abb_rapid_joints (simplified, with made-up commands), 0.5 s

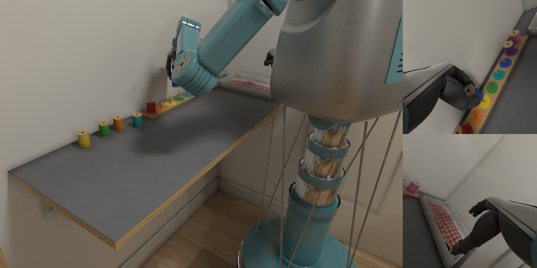R joints 15 8 -68 113 -58 -104 74, 381 -63 136, 46 -22 -86, 78 -36 51, 90, tips 16 -5 125, 21 99 125, 4 100 125. L joints 15 38 -15 113 22 -75 30, 482 309 120, 3 1 -100, -100 -7 -3, 26, tips 15 -25 124, 22 -66 126, 4 -67 125. Torso joints 360. Base. Camera -520 757 461, 77 -43 -47, -48 -88 3
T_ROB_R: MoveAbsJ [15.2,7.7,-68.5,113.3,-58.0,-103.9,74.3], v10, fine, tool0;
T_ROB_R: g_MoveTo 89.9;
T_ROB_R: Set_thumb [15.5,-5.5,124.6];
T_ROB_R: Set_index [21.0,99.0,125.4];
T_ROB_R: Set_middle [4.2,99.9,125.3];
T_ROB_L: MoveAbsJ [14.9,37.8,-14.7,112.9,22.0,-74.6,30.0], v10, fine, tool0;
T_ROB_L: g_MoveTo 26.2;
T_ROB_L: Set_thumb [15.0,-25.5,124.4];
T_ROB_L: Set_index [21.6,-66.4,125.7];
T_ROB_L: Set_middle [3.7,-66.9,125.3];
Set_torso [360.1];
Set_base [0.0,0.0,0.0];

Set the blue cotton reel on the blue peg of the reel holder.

T_ROB_R: g_MoveTo 90.5;
T_ROB_R: Set_thumb [15.5,-5.7,124.6];
T_ROB_R: Set_index [21.0,99.8,125.7];
T_ROB_R: Set_middle [4.2,99.7,125.2];
T_ROB_L: MoveAbsJ [28.9,27.1,-26.0,99.2,21.0,-71.9,22.3], v300, fine, tool0;
T_ROB_L: g_MoveTo 11.4;
T_ROB_L: Set_thumb [16.3,-34.3,122.4];
T_ROB_L: Set_index [21.3,-60.7,124.5];
T_ROB_L: Set_middle [3.9,-63.6,124.3];
